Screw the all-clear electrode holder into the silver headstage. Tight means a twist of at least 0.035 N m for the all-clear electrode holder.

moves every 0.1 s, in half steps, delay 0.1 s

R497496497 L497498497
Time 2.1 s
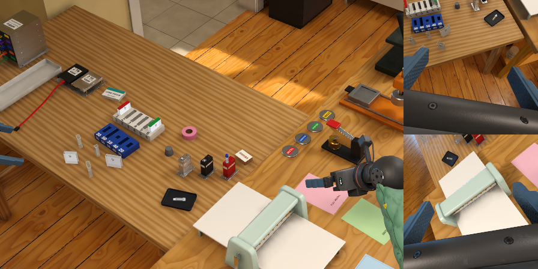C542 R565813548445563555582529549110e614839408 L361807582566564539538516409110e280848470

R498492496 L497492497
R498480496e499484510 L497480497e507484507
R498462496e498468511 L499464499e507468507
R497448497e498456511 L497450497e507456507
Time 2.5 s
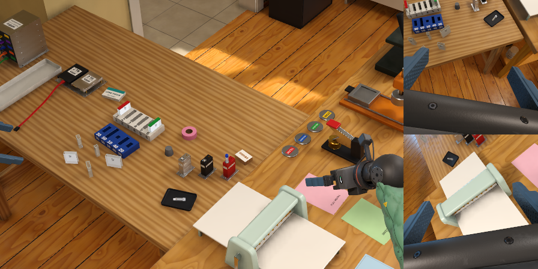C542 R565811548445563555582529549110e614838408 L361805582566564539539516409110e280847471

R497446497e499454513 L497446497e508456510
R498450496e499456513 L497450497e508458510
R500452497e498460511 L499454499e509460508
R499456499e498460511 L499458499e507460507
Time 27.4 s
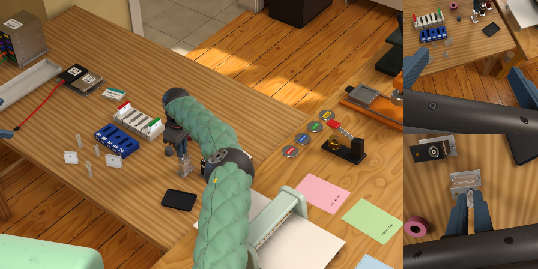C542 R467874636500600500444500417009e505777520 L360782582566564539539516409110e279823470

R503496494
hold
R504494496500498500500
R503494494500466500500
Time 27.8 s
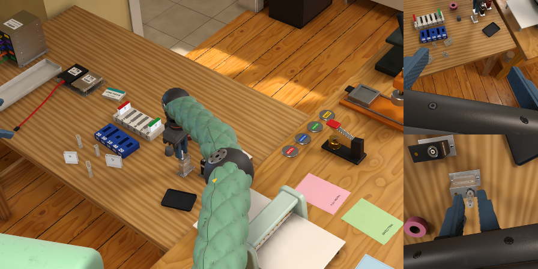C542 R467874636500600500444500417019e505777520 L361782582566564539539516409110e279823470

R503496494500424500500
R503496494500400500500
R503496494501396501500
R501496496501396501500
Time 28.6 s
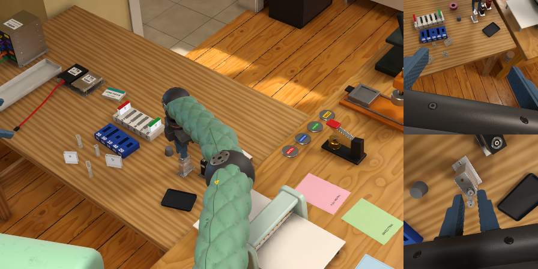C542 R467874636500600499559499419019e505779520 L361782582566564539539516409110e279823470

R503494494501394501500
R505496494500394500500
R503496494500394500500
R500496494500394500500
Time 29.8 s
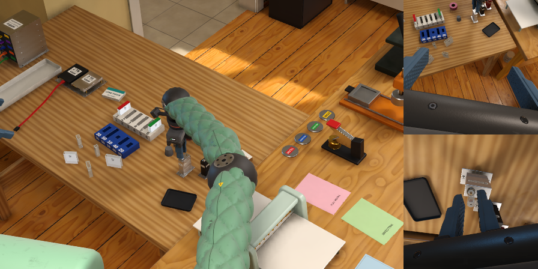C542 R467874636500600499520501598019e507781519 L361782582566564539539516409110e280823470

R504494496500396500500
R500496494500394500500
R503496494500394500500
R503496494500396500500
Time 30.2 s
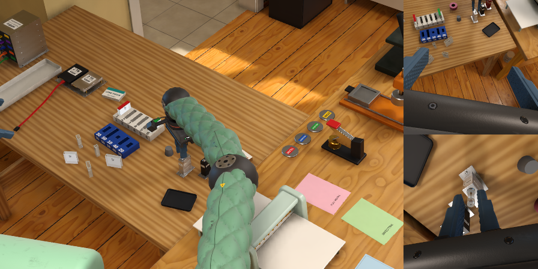C542 R467874636500600500445500584019e508782519 L361782582566564539539516409110e280823470

R503496494500400500500e445522504
R503496494500432500500
R501494496500470500500
hold
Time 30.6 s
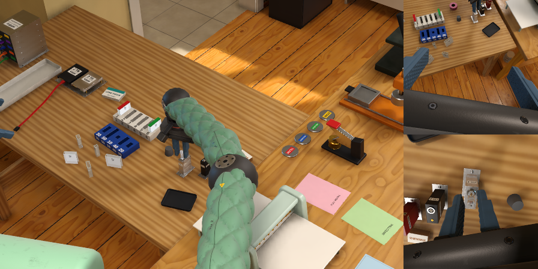C542 R467874636500600500405500532019e507782519 L361782582566564539539516409110e280823470

R503496494500500500497
L503496497
R503494494500502500497
R501496496500500500497
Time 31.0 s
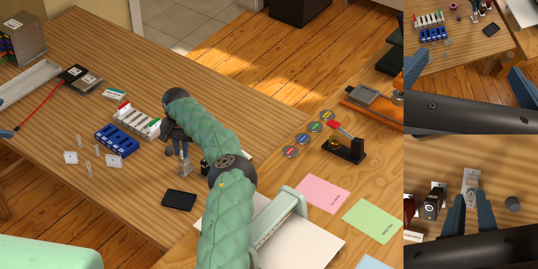C542 R467874636500600499404500529016e507782519 L361782582566564539539516409110e279823470

R501496496501500501497
R503496494501500501497
R503494494500500500497
hold
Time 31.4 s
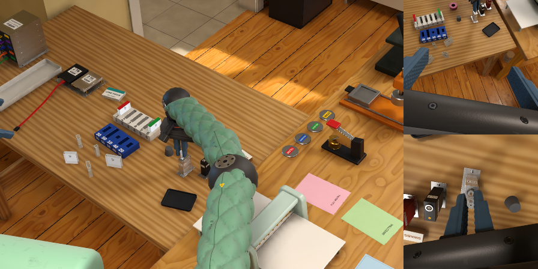C542 R467874636499600500404500529010e508782519 L361782582566564539539516409110e280823470

R501494496500504500497
R503494494500536500500
R503496494501580499500
R503496494501606499500
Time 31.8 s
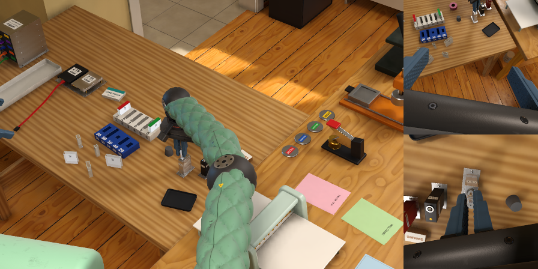C542 R467874636500600499408500538009e507782519 L361782582566564539539516409110e280823470

R503496494500612500500
R503496494500610500500
R503496494501612499500
R503496494501612499500
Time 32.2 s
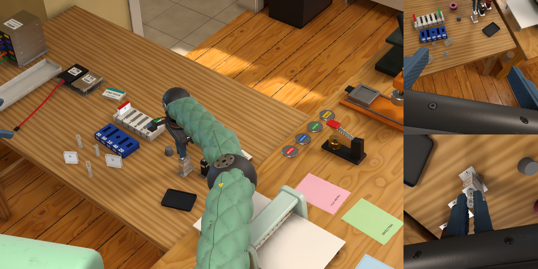C542 R467874636500600499462500592009e507782519 L361782582566564539539516409110e279823470

R503496494500612500500
R503496494500612500500
R503496494499610499500
R503496494499614499500
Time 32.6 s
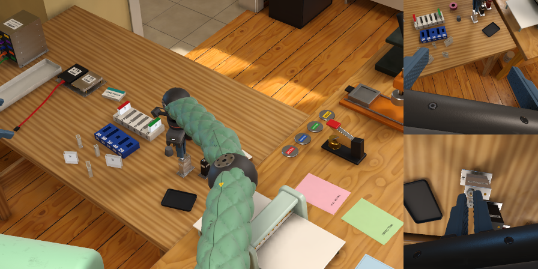C542 R467874636500600500541500591009e507781519 L361782582566564539539516409110e279823470

R501496493500610500500
R501496493500612500500e446516503
R504496493500612500500
R501496493499612499500
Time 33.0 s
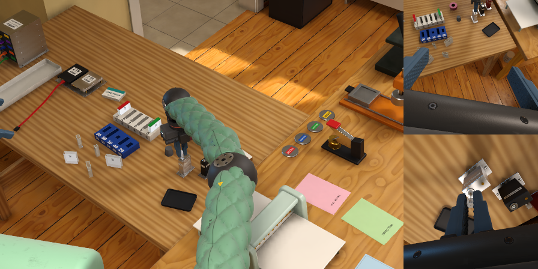C542 R467874636499600500595501532009e507780520 L361782582566564539539516409110e280823470

R501496493499612499500
R501496493499610499500
R501496493500612500500
R501496493500612500500
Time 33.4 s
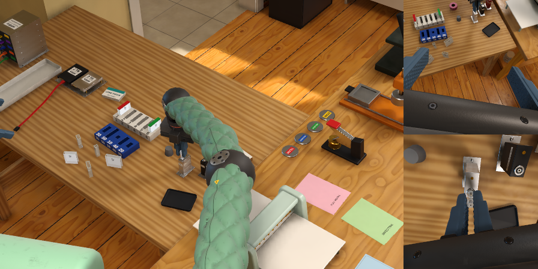C542 R467874636500600500588500453009e506779520 L361782582566564539539516409110e280823470

R501496493500610500500
R501496493499612499500
R501496493497610500500
R501496493500610500500
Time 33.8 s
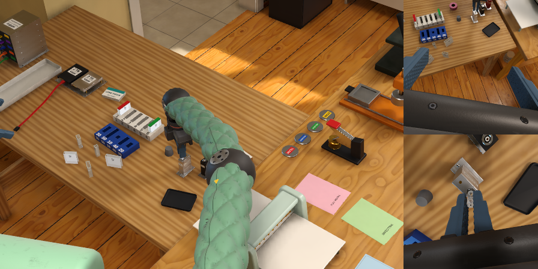C542 R467874636500600500525500403009e506778520 L361782582566564539539516409110e279823470

R501496493500608500500
R501496493500574500500
R501496493499532501500
hold
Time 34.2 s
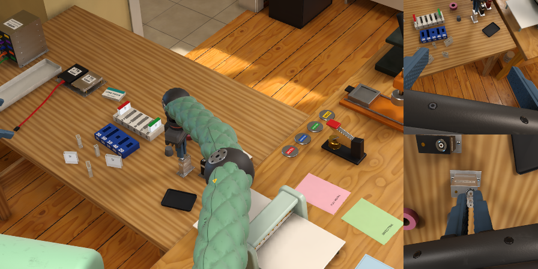C542 R467874636500600500456500410009e505777520 L361782582566564539539516409110e279823470

hold
R501496493500498500510
hold
hold
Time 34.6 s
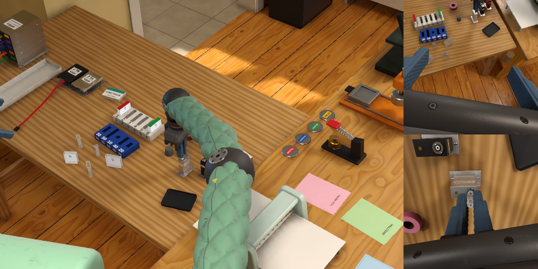C542 R467874636500600500453500412009e506777520 L361782582566564539539516409110e279823470

hold
R504494496500482500500
R503494497500440500500
R501496496500404500500
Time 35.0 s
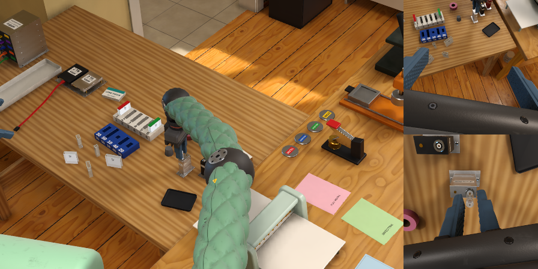C542 R467874636500600500462500408019e505777520 L361782582566564539539516409110e279823470

R503496494500390500500
R503496494500390500500
R503496494501390501500
R503496494501388501500
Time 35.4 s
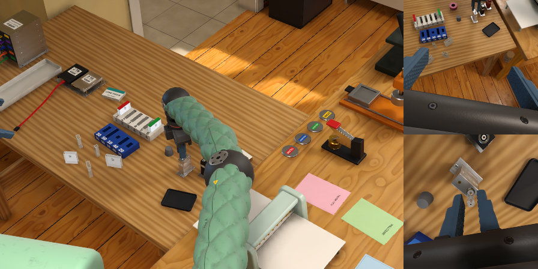C542 R467874636500600499539499408019e505779520 L361782582566564539539516409110e280823470

R504496496500388500500
R503496494500388500500
R501496493501390501500
R503494494501388501500e455526502
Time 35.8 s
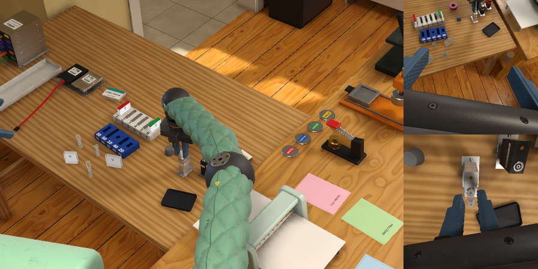C542 R467874636500600499597500475019e507780519 L361782582566564539539516409110e280823470

R503496494500388500500
R501494496500388500500
R503496494501388501500
R503496494501388501500
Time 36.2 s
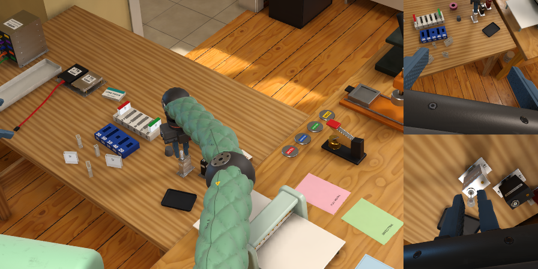C542 R467874636500600499589500545019e506780520 L361782582566564539539516409110e279823470

R504496496500388500500
R501496496500390500500
R501494496501390501500
R503494494501388501500
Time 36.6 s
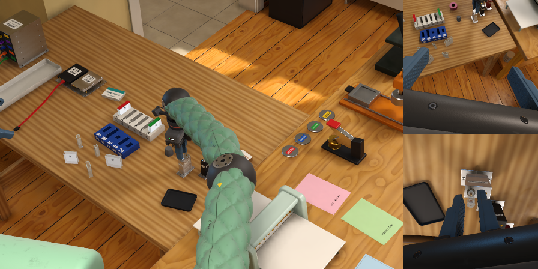C542 R467874636500600499529501596019e506781519 L361782582566564539539516409110e280823470

R503496494500386500500
R501496496500386500500
R500496494500390500500
R503496494500390500500
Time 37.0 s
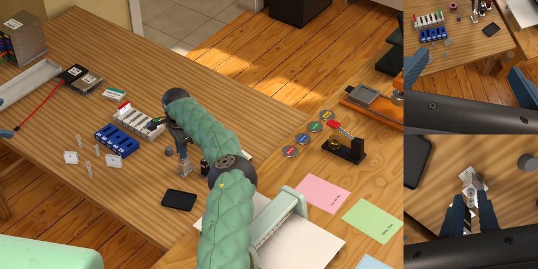C542 R467874636500600500449500586019e507782519 L361782582566564539539516409110e279823470

R503496494500388500500
R503496494500408500500
R503496494500448500500
hold
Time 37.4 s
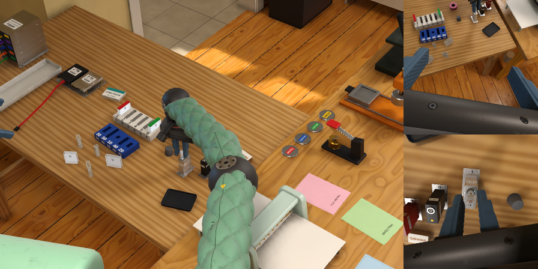C542 R467874636500600500405500531019e507783519 L361782582566564539539516409110e280823470

hold
R501496496500500500497
hold
R501496493
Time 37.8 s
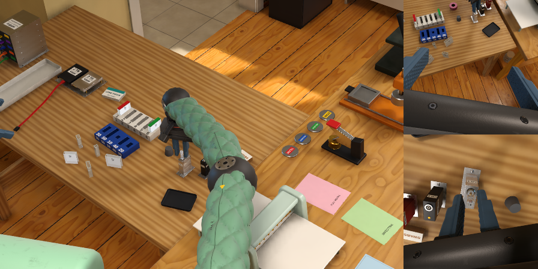C542 R467874636500600499404500528019e507783519 L361782582566564539539516409110e280823470

hold
R503494494
hold
R501494496501500501497
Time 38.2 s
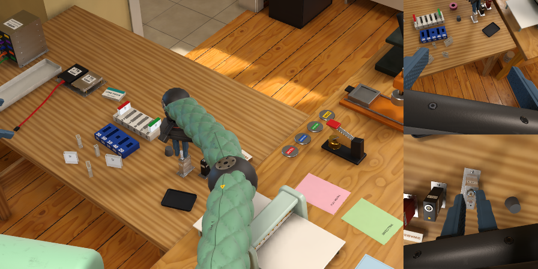C542 R467874636500600499404500528016e507783519 L361782582566564539539516409110e280823470

hold
R503496494500500500497
hold
R503496494500500500497
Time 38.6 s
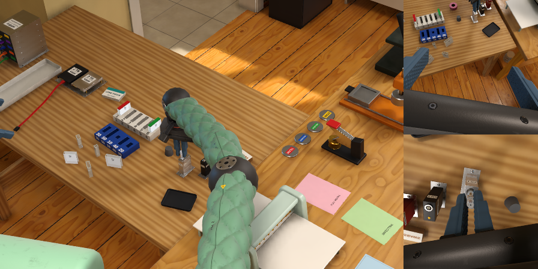C542 R467874636500600499404500528010e507783519 L361782582566564539539516409110e280823470

hold
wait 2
R503496494500518500500
R503496494500560500500e445516504
R503496494501594499500
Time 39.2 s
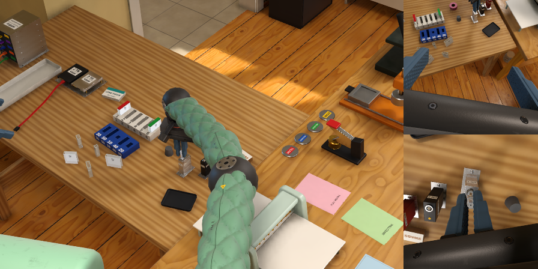C542 R467874636500600499406500533009e507783519 L361782582566564539539516409110e280823470

R503496494500610497500
R503496494500612500500
R503496494500614500500
R503496494500610500500
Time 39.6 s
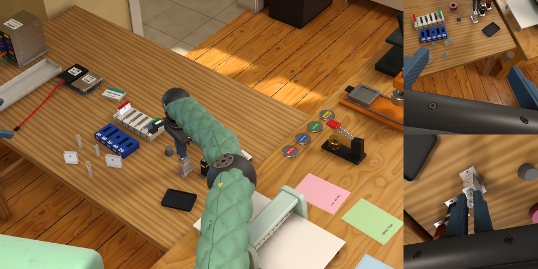C542 R467874636499600500462500593009e507782519 L361782582566564539539515409110e280823470

R503496494499610499500
R503496494499612499500
R503496494500610497500
R503496494501610499500
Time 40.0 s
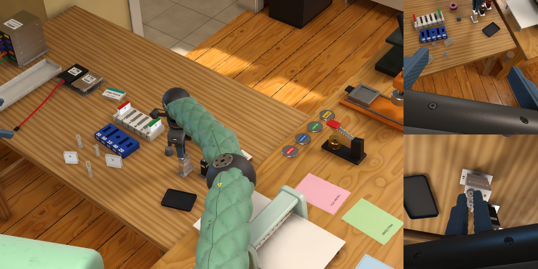C542 R467874636500600499532501595009e506781519 L361782582566564539539516409110e280823470

R504496493500612500500
R504496493500612500500
R502496491499612499500
R501496493499612499500
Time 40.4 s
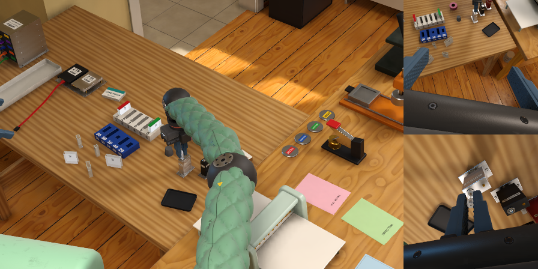C542 R467874636499600500591501542009e507781519 L361782582566564539539516409110e280823470

R501496493499610499500e439522502
R501496493500612500500
R501496493500612500500
R501496493499610499500
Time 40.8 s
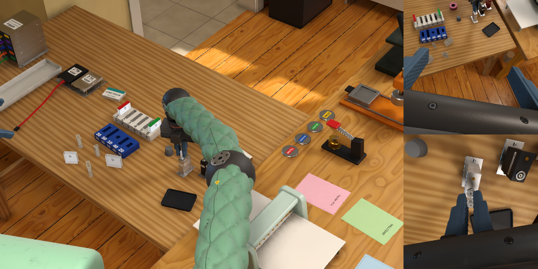C542 R467874636500600500593500462009e506779520 L361782582566564539538516409110e280823470

R501496493499610499500
R501496493500612500500
R501496493500612500500
R501496493500610500500
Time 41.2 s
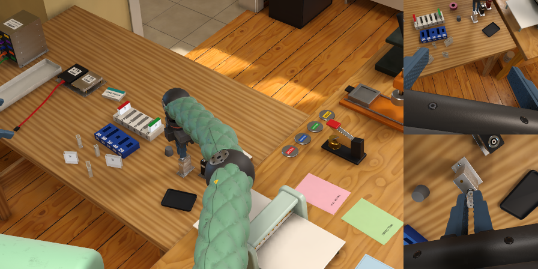C542 R467874636500600500536500407009e506778520 L361782582566564539539516409110e279823470

R501496493500612500500
R501496493499594501500
R501496493499552501500
hold
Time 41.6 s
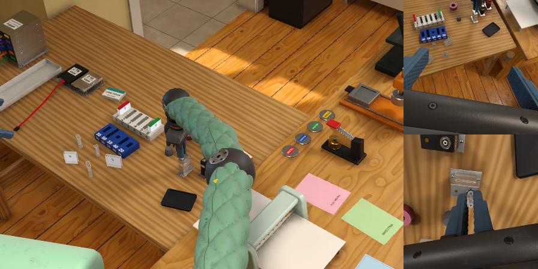C542 R467874636500600500460500408009e506778520 L361782582566564539539516409110e279823470

hold
R500496494500498500510
hold
hold
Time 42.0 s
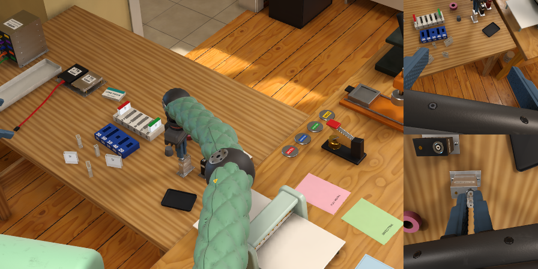C542 R467874636500600500454500411009e506777520 L361782582566564539539516409110e279823470

R503496494
R504496496500498500500
R504496496500466500500
R503494494500424500500
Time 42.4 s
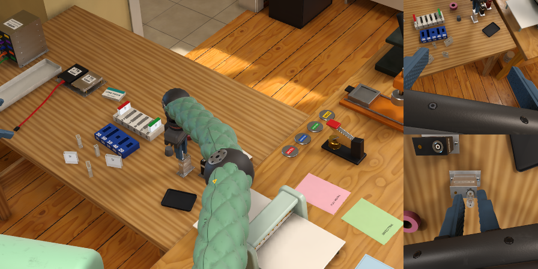C542 R467875636500600500457500410019e505778520 L361782582566564539539516409110e279823470

R503494494500402500500
R503496494500396500500
R503496494500394500500
R503496494501396501500
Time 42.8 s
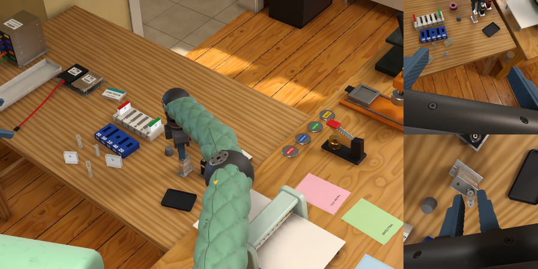C542 R467874636500600499526499404019e505779520 L361782582566564539539516409110e280823470

R503496494501396501500
R503496494500396500500
R503496494500394500500e445528501
R501496496501396501500
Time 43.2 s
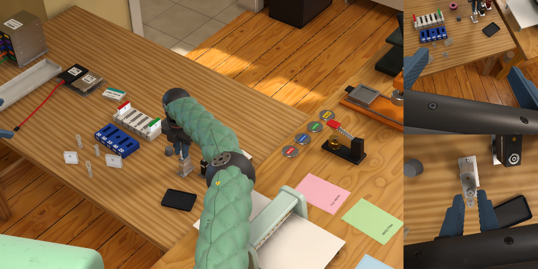C542 R467874636500600499586500449019e506780520 L361782582566564539539516409110e280823470

R501494496501396501500
R501496493500396500500
R503496494500396500500
R503496494501396501500
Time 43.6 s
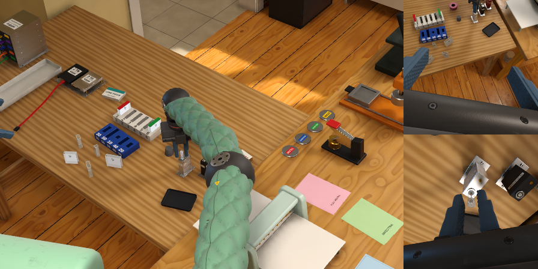C542 R467874636500600499597500522019e506780520 L361782582566564539539516409110e279823470

R503496494501394501500
R503494494500396500500
R503496494500394500500
R501496496501394501500
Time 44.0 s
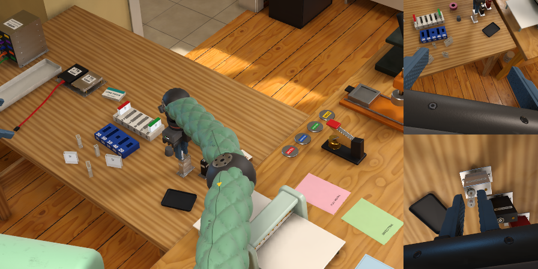C542 R467874636500600499554501584019e506781519 L361782582566564539539516409110e279823470

R503496494501398501500
R503494494500398500500
R503494494500396500500
R501496496500396500500
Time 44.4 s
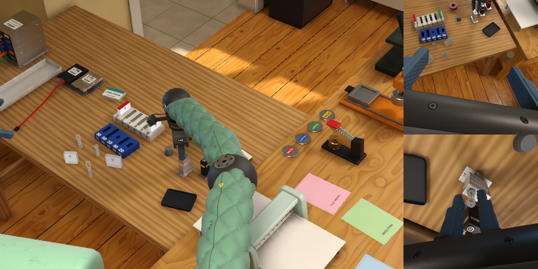C542 R467874636500600499480501598019e507782519 L361782582566564539539516409110e279823470

R503496494500396500500
R500496494500394500500
R503496494501394501500
R503496494501398501500
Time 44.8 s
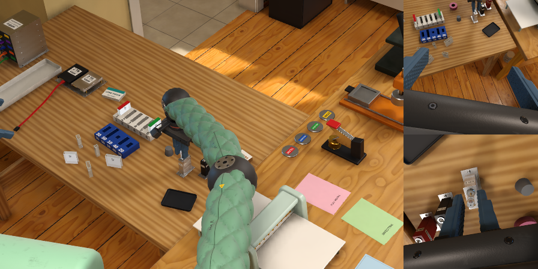C542 R467874636500600499417500556019e507783519 L361782582566564539539516409110e279823470

R504496496500432500500
R501496496500472500500
R501496496500494500500
R503494494500500500497
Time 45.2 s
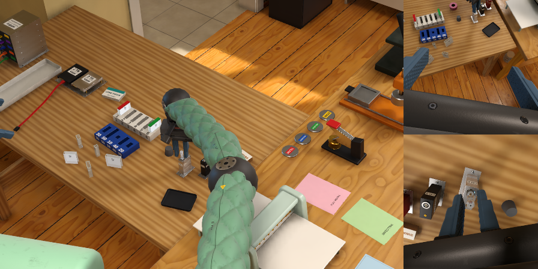C542 R467875636500600500402500519019e507784519 L361782582566564539539516409110e279823470

hold
hold
R503496494500500500497
hold
